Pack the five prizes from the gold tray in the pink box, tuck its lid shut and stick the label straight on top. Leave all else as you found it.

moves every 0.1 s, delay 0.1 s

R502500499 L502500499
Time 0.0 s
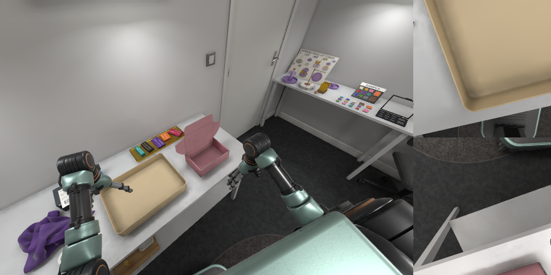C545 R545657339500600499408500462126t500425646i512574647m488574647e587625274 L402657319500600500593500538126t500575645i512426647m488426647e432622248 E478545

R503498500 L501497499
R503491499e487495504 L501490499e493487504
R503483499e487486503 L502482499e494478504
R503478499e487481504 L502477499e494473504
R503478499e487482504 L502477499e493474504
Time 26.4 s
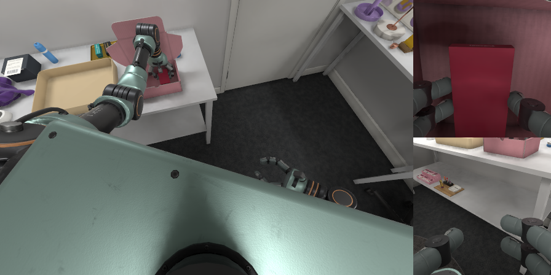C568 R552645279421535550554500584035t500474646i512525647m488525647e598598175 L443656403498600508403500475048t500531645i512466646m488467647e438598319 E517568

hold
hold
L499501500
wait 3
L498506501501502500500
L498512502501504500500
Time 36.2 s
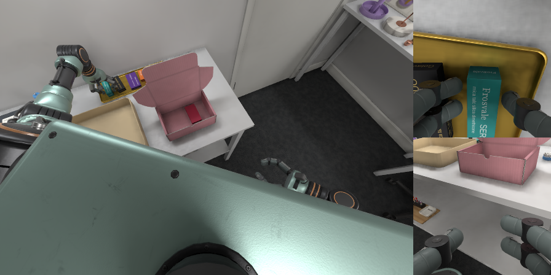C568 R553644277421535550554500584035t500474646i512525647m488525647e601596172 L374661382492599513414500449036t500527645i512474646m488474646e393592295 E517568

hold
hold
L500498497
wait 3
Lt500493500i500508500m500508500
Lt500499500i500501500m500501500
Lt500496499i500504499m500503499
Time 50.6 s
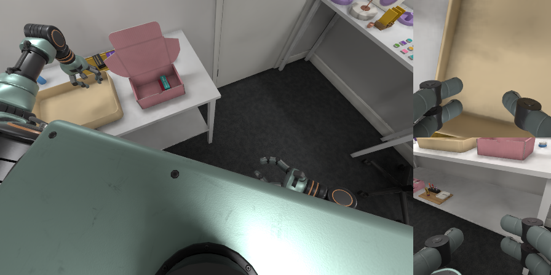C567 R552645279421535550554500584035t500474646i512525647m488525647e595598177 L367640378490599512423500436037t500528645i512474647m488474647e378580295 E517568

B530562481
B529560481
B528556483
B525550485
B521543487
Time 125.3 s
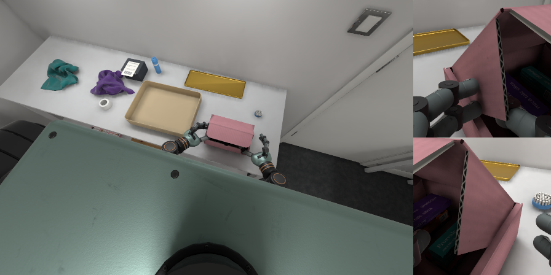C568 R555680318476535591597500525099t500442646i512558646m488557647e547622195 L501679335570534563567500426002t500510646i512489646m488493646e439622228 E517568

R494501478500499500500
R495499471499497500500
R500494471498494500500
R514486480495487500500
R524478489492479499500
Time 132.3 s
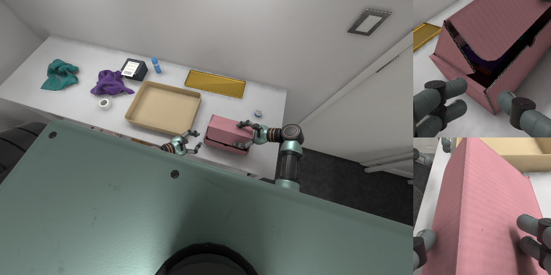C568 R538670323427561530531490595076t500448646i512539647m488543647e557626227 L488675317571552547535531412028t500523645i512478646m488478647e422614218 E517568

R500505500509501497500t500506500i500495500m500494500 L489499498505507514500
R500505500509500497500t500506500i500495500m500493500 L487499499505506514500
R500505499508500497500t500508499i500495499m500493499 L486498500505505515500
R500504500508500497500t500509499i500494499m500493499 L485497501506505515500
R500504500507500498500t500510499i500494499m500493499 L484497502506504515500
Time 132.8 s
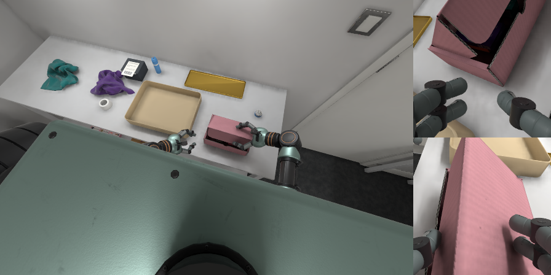C568 R538672323430559540531475592063t500454645i512532646m488537646e555626222 L482674317561565544514546412028t500523645i512478646m488478647e418613217 E517568

R500503499505500498500t500511499i500493499m500491499 L482496504506504515500
R500503499t500511499i500493499m500490499 L481494505505503515500
R500504498503500499500t500511499i500493499m500488498 L480493506506502515500
R500506496505500498500m500488499 L480491507507501516500
R499508495507500498500t500505500i500498500m500491499 L479489507507500516500
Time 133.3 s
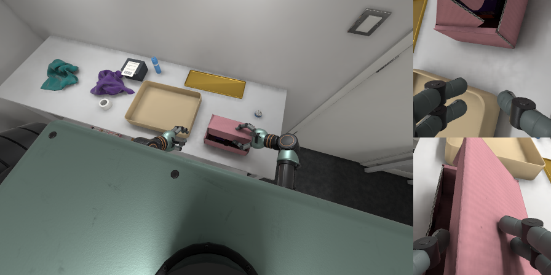C568 R538673323432558544530466589048t500463645i512523645m488534646e554626219 L472671321544575549495557418028t500523645i512478646m488478647e414611217 E517568

R499509494507500498500t500501500i500501501m500493500 L478488507507499515500
R499510494506500498500i500503501m500494500 L478486508507499514500
R499510495506500498500t500499500i500503501m500494500 L480485509507499513500
R499509496506500498500m500494499 L483488507506499511500
R499509496506500498500i500502500m500495499 L488492505504499507500
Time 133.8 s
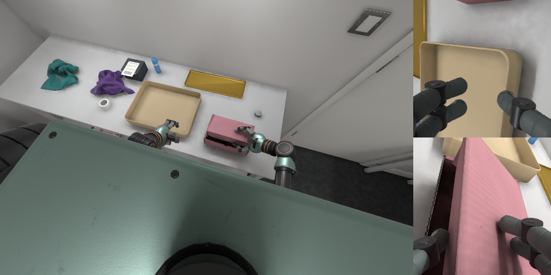C568 R538676322434555551528455585051t500461645i512524646m488534647e553626215 L461664325526577558481563425028t500523645i512478646m488478647e411610217 E517568

Rt500501500i500502500 L493496502502499504500
Rm500496500
R500502499
hold
hold
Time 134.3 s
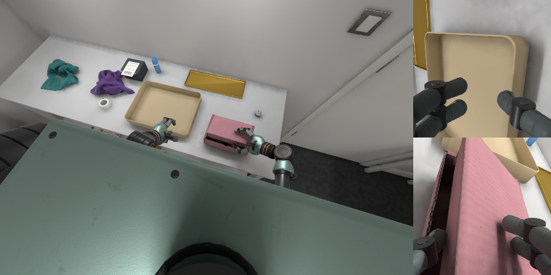C568 R537678321435553554527450582054t500459645i512526646m488534647e552626213 L458662327520577561477564427028t500523645i512478646m488478647e411609217 E517568

hold
hold
Ri500501500 L500500499
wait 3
R500502499494500501500t500501500m500498500
R500502498489500503500t500501500m500500501
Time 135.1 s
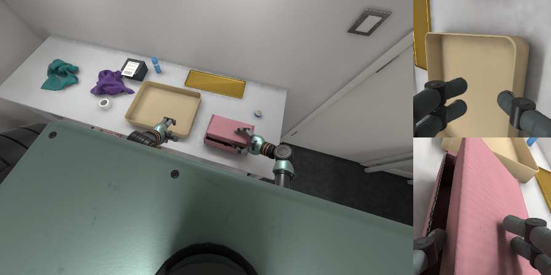C568 R537678321435553554528451583055t500459645i512527646m488535647e552626213 L458661327520577561477564427028t500523645i512478646m488478647e411610217 E517568

R499502498486500504500t500499500i500501500m500501500
R499503497485500505500t500498500i500503500m500501500
R500503499485500505500t500498500i500505500m500502500
R500504499485500505500t500499500
R500505499485500505500
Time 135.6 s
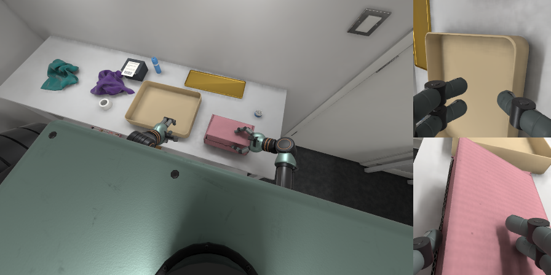C568 R537678321431559541530472591065t500454645i512531646m488540647e554626219 L458661327520577561477564427028t500523645i512478646m488478647e411610217 E517568

R500505499486500505500m500499500
R500505499489500503500
R500506499491500502500m500499500
R500507498
R500507498t500501500
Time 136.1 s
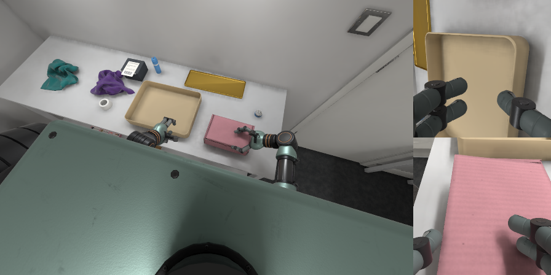C568 R537679320427562530531491595066t500453645i512532646m488540647e556626225 L458661327520577561477564427028t500523645i512478646m488478647e411610217 E517568

R500507498t500503500m500499500
R500506498t500504500
R500505498
R500504498
R500504497m500499501
Rt500501500
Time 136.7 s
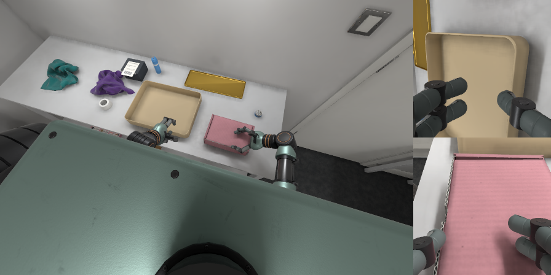C568 R537681321427561530531491595062t500457645i512532646m488539646e557626226 L458661327520577561477564427028t500523645i512478646m488478647e411609217 E517568

hold
hold
R500494497 L499508510
R500483496498500501500 L499515522500501501500
R504472492500501502500i500505500m500501500 L497520534
R510470483501501504500i500508501 L495522541500502502500
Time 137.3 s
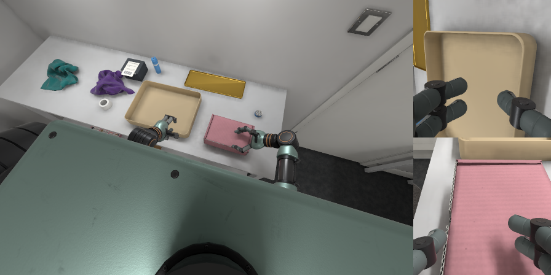C568 R537676320427561530532492595061t500458645i512532646m488539647e556626225 L458665333520577561476564427028t500523645i512478646m488478647e411612221 E517568

R516479471503502505500 L494519545
R520489461504502507500i500505500 L494515546
R522495455504502508500 L492512547500500501500
R522496454504503508500 L491509549
R520495456503504508500 L489504549500499501500
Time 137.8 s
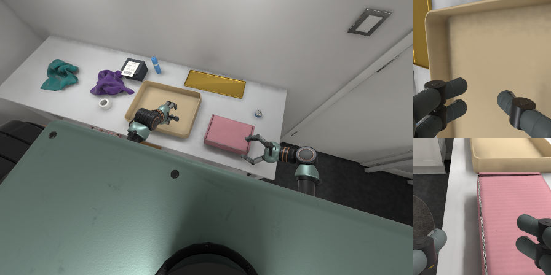C568 R546667302422552536536491593065t500458645i512540646m488540647e567625206 L455674359519577560474563427028t500523645i512478646m488478647e413620244 E517568

R520493456502504508500 L488501549501498501500
R520491456502504509500 L486498549501497500500
R521490458501505509500 L486494547
R521488461499506508500 L485490546501497499500
R520488465498507507500 L486489542501497499500
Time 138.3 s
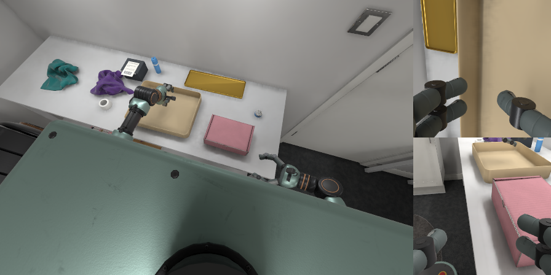C568 R557662280419539543545494589066t500458645i512541646m488540647e586611181 L448673386518577561476564427028t500523645i512478646m488478647e416620268 E517568

R516489472497507506500 L487489533501497499500
R512492479497505505500 L490492523
R506496488499503503500 L494496511
R502499495
hold
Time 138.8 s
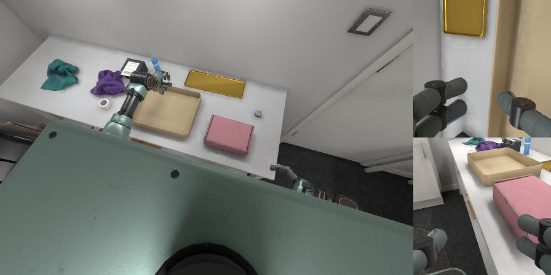C568 R563658270420534549553502585066t500458645i512541646m488540647e599596171 L444669399517576562479565426028t500523645i512478646m488478647e418617282 E517568

hold
hold
R500500498
R500500497
hold
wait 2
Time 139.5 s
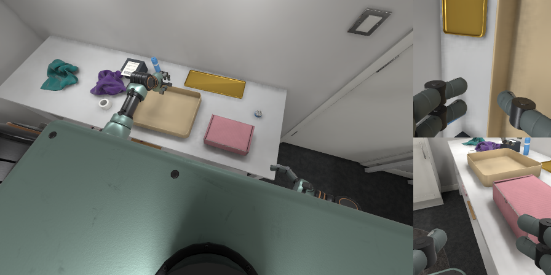C568 R564658270420534549553502585066t500458645i512541646m488540647e599596171 L444669399516576562479565427028t500523645i512478646m488478647e418617282 E517568

B500503500
B500511500
B501523500
B502535501
B502546501
B502555501
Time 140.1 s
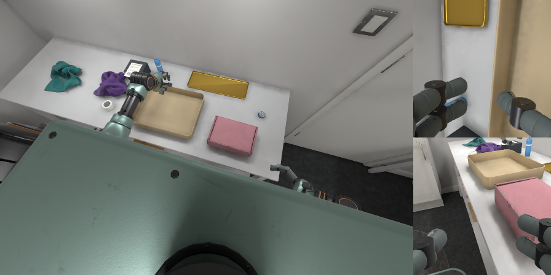C568 R562658270420534549553502585066t500458645i512541646m488540647e597596172 L443668400516576563479565427028t500523645i512478646m488478647e415617283 E517568

B503561501
B503565501
B503566501
B503564501
B503562501
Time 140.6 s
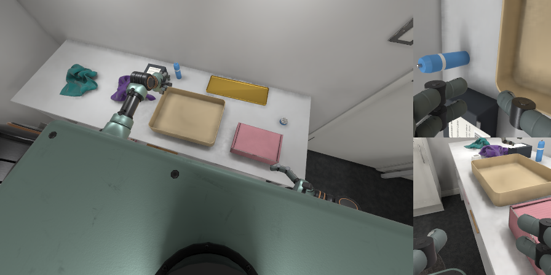C568 R564658270420534549553502585066t500458645i512541646m488540647e599596171 L444669399517576562479565427028t500523645i512478646m488478647e418617281 E517568

B503556500
B502549500
L501499498500499500500 B502539501
L502498497 B501529501
B501516500
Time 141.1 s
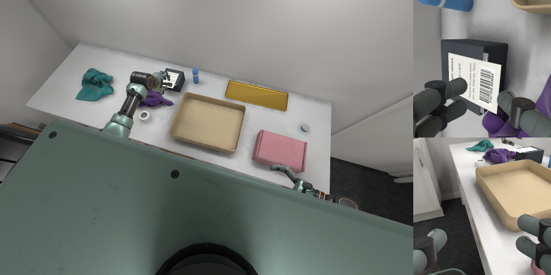C568 R564658270420535549553502585066t500458645i512541646m488540647e600596170 L444669399517576562480565426028t500523645i512478646m488478647e419617281 E517568

hold
hold
hold
hold
hold
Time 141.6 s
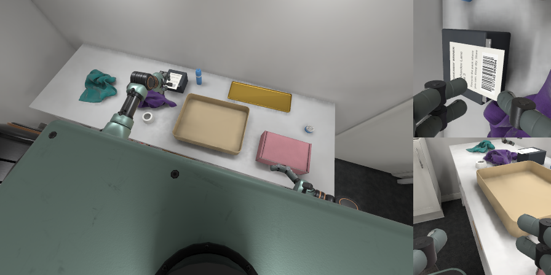C568 R564658270420534549553502585066t500458645i512541646m488540647e599596171 L444669399516576562480564426028t500523645i512478646m488478647e418617282 E517568

hold
hold
hold
hold
L503509503
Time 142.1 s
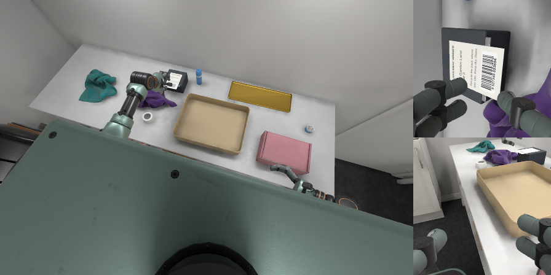C568 R564658270420534549553502585066t500458645i512541646m488540647e599596171 L444669399516576562480564426028t500523645i512478646m488478647e418617281 E517568

L504519509
L505525510500501500500
L503525508
L501522504
L500517501
